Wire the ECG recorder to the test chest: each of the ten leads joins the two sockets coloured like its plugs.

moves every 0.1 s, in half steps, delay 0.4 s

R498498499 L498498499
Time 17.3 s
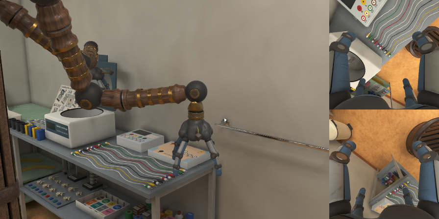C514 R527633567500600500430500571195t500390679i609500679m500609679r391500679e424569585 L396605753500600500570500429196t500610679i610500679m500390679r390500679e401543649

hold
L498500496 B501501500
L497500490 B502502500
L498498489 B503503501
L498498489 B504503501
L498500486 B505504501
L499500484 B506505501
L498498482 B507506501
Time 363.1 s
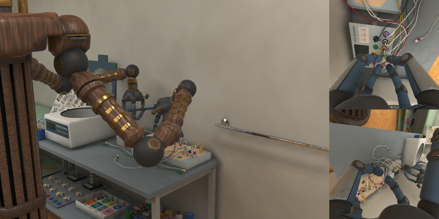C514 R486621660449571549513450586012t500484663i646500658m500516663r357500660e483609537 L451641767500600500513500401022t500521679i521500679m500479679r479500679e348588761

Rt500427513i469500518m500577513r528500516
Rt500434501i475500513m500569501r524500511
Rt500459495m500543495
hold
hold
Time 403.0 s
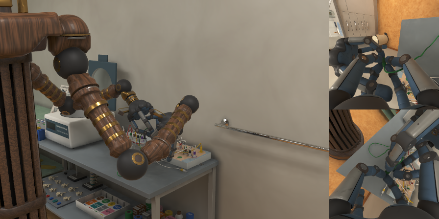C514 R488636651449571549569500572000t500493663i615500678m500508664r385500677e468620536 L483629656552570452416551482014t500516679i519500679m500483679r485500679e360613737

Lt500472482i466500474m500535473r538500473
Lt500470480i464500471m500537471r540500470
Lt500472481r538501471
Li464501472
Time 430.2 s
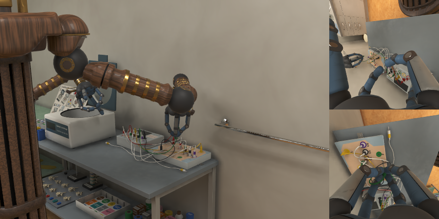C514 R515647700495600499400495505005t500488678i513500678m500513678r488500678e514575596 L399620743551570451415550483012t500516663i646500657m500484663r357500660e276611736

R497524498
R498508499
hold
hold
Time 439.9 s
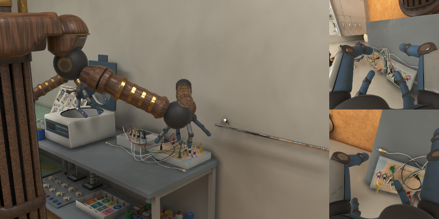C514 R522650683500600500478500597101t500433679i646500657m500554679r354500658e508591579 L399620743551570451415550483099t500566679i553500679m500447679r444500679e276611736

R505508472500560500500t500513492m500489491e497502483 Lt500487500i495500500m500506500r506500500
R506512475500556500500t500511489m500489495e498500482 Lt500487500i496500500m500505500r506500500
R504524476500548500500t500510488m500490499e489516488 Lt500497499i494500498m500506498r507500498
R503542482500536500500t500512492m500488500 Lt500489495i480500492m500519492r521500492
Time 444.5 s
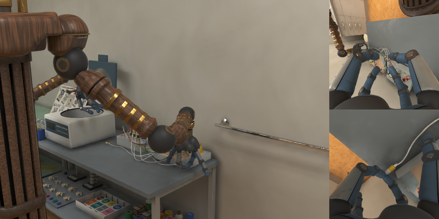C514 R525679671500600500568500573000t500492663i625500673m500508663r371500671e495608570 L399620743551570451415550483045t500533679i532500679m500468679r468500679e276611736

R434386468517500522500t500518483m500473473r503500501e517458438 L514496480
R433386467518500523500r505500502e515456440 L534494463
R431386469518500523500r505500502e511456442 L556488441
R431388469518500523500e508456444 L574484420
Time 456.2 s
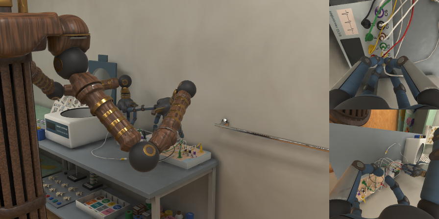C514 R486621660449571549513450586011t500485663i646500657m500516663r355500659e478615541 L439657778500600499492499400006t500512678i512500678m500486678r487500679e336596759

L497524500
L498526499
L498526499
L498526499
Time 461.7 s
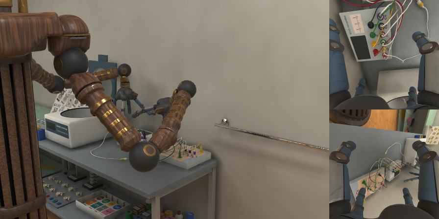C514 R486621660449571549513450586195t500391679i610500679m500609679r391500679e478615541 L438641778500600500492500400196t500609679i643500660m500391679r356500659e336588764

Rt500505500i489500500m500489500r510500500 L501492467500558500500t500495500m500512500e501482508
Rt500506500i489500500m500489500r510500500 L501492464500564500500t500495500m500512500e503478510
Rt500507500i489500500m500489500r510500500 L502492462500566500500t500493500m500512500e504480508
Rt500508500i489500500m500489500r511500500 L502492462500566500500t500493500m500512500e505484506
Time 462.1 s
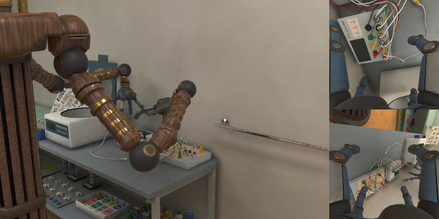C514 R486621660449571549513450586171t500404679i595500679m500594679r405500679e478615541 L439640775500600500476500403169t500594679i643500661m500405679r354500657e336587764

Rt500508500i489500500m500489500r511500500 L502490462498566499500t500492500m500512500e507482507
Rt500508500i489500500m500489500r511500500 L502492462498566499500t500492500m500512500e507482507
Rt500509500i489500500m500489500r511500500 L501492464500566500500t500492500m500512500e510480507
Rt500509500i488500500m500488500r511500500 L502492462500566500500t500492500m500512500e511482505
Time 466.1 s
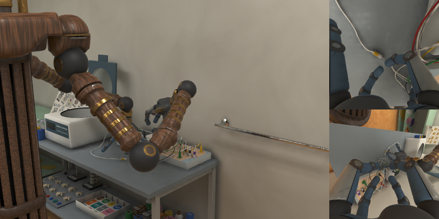C514 R486621660449571549513450586044t500468679i532500679m500532679r468500679e479615541 L446678717501600500508500600011t500516663i643500660m500485663r354500658e353587760

L499526502
L497516500
L498506499
hold
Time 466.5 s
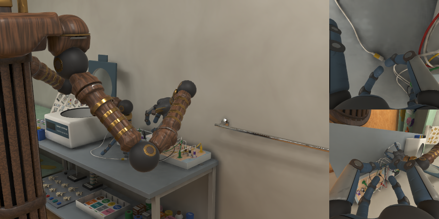C514 R486621660449571549513450586044t500468679i532500679m500532679r468500679e478615541 L445684716500600500506500600011t500516663i643500660m500485663r354500657e353589759

hold
hold
Lt500495500i503500497m500505500
hold
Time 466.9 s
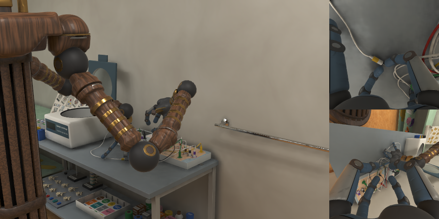C514 R486621660449571549513450586044t500468679i532500679m500532679r468500679e478615541 L445688716501600500506500600011t500516663i643500660m500485663r354500657e353590758

Lt500495500m500505500
Lt500495500i503500497m500505500
Lt500495500m500505500
Lt500495500m500506501
Lt500499499m500502499
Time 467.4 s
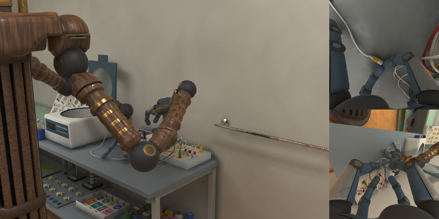C514 R486621660449571549513450586044t500468679i532500679m500532679r468500679e478615541 L445688716501600500506500600002t500511663i643500661m500489663r354500657e353590758

Lt500494495i503500498m500508493r503500503
Lt500493494i501500499m500509492r506500505
Li499500501m500510493
L496492499t500492494i497500503m500511492
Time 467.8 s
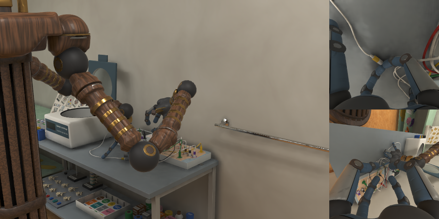C514 R486621660449571549513450586044t500468679i532500679m500532679r468500679e478615541 L445687716501600500506500600000t500508665i642500661m500492665r354500657e353590758

L496480499i496500503m500512492r505500504
L497460500i498500502m500513491r506500504
L497440500t500491493i498500502m500513490r506500504
L497422500t500490492i497500502m500514489r504500503
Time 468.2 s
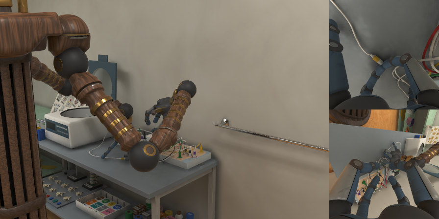C514 R486621660449571549513450586044t500468679i532500679m500532679r468500679e478615541 L445687716501600500506500600000t500507664i642500661m500492664r360500662e353590758

L497412500i498500501m500515488r503500502e506458519
L498410499e509454519
L497410500t500489491i504500497m500516487r503500502e508456516
L497412500t500488490i505500497m500517486e507458515
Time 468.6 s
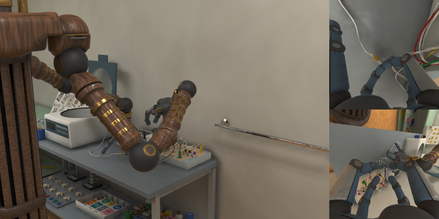C514 R486621660449571549513450586044t500468679i532500679m500532679r468500679e478615541 L445675716501600500506500600000t500507665i638500665m500492665r366500667e352585761

L497416500
L497428500499494502500t500488489i502500499m500518484r502500501
L497446500499486502500t500487489i498500501m500519484r503500502
L498468499500474500500t500487488m500520483
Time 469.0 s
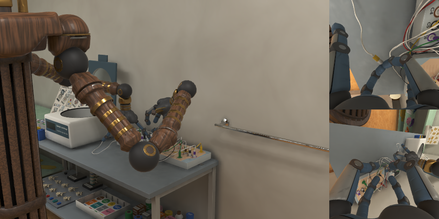C514 R486621660449571549513450586044t500468679i532500679m500532679r468500679e478615541 L445655716501600500506500600000t500507665i634500667m500492665r369500669e353575766

L498484499500458500500t500486488i499500500m500520482r503500502
L497494500499444502500t500486487i504500497m500521481e502516494
L497500500499436502500
L497500500500434500500t500485486i505500497m500522479r502500501
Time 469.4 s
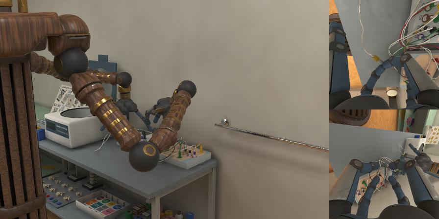C514 R486621660449571549513450586044t500468679i532500679m500532679r468500679e478615541 L445643716501600500495500600000t500507665i631500670m500492665r372500671e353571767

L497500500500432500500
R491494509 L498500499500432500500t500484485i502500498m500524478r503500502e499524492
R484490523 L498498499500434500500
R471482545 L496498499496436499500t500483484i497500502m500525476r503500502
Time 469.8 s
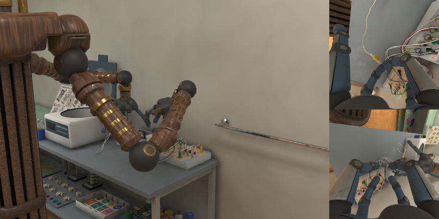C514 R486621660449571549513450586044t500468679i532500679m500532679r468500679e478615541 L445643717500600500451500587000t500507665i631500670m500492665r374500672e352576765

R457472572 L496498499487438498500i494500504m500526476
R444466593e549482569 L497496500478440497500t500482484i493500504m500526475r502500501e468542487
R439462604e551478580 L497496500469444495500t500482483i496500502m500527474
R443464595e544480580 L497494500465446495500t500481482i496500502m500528473r502500501
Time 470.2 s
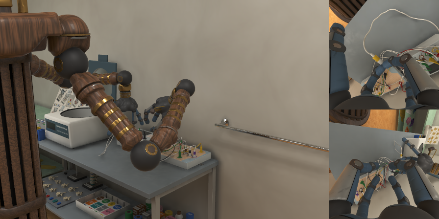C514 R483619665449571549513450586044t500468679i532500679m500532679r468500679e481615545 L445643716500600498414501552000t500507665i632500668m500492665r377500674e351582763

R453472574e532484566 L497494498461446492500i495500503m500528472r502500501
R468480549 L496494495460446491500
R484488523 L496496495461446492500t500480481i495500502m500529471r503500501
R494494505 L496496495461446492500
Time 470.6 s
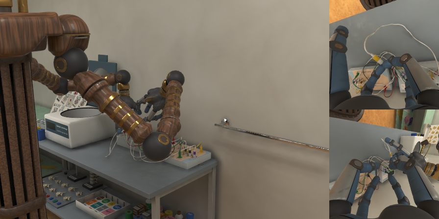C514 R472612686449571548512451586044t500468679i532500679m500532679r468500679e492610561 L445642716508597479401510508000t500507665i626500672m500492665r379500675e342593760

L497496493463446491500i497500501m500529470r503500501e435574440
R497500500 L496496495463448491500i497500501r502500501
L496496495466452493500
R492508504 L498498496473462493500
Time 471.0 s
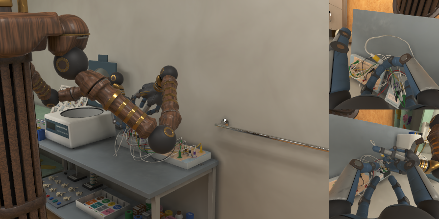C514 R467609693449571549513450586044t500468679i532500679m500532679r468500679e494608567 L446640714527587458407511464000t500507665i619500675m500492665r382500676e327609750

R485518511 L498500496483476496500
R474532523 L498498496491488499500
R464546533 L498498499496496499500
R455556539
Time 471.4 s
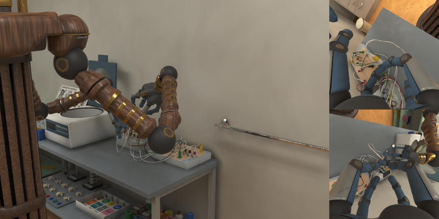C514 R467610694449571549513450586044t500468679i532500679m500532679r468500679e494609568 L446639713548573451427503432000t500507665i616500676m500492665r384500677e316624735

R454560541
R456556538e482522526
R462546530
R473532520
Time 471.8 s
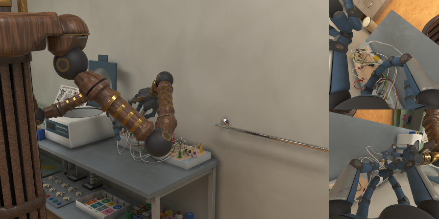C514 R460620701448571549513450586044t500468679i532500679m500532679r468500679e489614572 L447639713552570451431500428000t500507665i616500676m500492665r384500677e314627731

R485516511
R494506505
hold
hold
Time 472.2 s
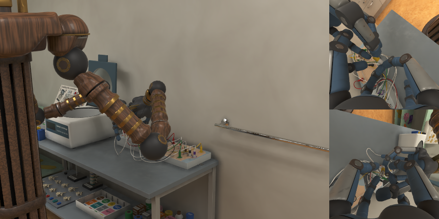C514 R452630708448571549513450586044t500468679i532500679m500532679r468500679e485619577 L447639713551570451431500428000t500507665i616500676m500492665r384500677e314627731

hold
hold
hold
R498498496
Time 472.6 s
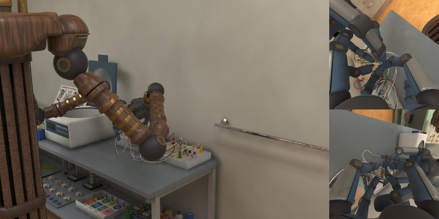C514 R451631709449571549513450586044t500468679i532500679m500532679r468500679e485620577 L447639713551570451431500428000t500507665i616500676m500492665r384500677e314627731

L500500497
R500498497
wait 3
R498500499t500505500i495500500m500495500r504500500
hold
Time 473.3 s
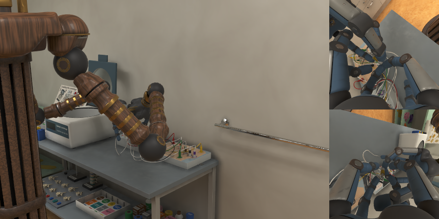C514 R452631708449571549513450586044t500468679i532500679m500532679r468500679e485620577 L447639713551570451431500428000t500507665i616500676m500492665r384500677e314627731

R501502498501502498500t500505500i495500500m500494500r504500500
R501504498t500505500i495500500m500494500r505500500
Rt500505500i495500500m500494500
R498500499t500505500i494500500m500494500r505500500
Rt500505500i494500500m500494500r505500500
Rt500505500i494500499m500494499r505500500
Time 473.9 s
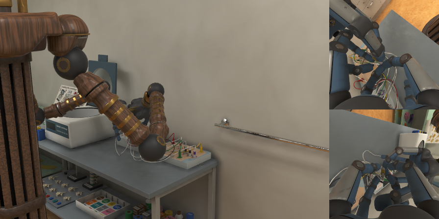C514 R452632708450571550513450585033t500473679i527500679m500526679r472500679e484620576 L447639713551570451431500428000t500507665i616500676m500492665r384500677e314627731

Rt500505500i494500499m500493499r505500500
Rt500505500i495500500m500494500r505500500
Rt500505500i495500500m500495500r505500500
Rt500506500i495500500m500494500r505500500
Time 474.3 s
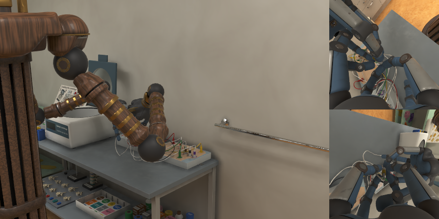C514 R452632708450571550513450585020t500480679i520500679m500519680r477500679e484620576 L447639713551570451431500428000t500507665i616500676m500492665r384500677e314627731

Rt500500499i494500500m500499499r506500500
R498500499i500500499r506500500
Rt500511495i488500494m500486493r511500494
Rt500526485i468500477m500466477r531500477
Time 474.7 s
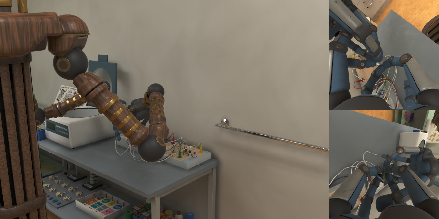C514 R452632708450571550513450585010t500485680i515500679m500514680r483500679e484620576 L447639713551570451431500428000t500507665i616500676m500492665r384500677e314627731

Rt500531480i460500468m500458468r538500468
hold
Rr537499470
hold
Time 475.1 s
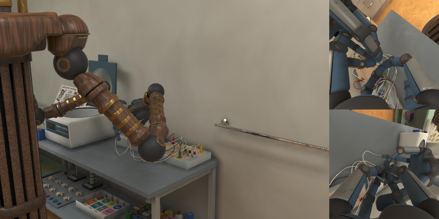C514 R452632708450571550513450585007t500486679i514500680m500513680r486500680e484620576 L447639713551570451431500428000t500507665i616500676m500492665r384500677e314627731

Lt500485486m500524478
Lt500494496m500509494
Lt500501500m500499500
hold
Lt500502500m500497500
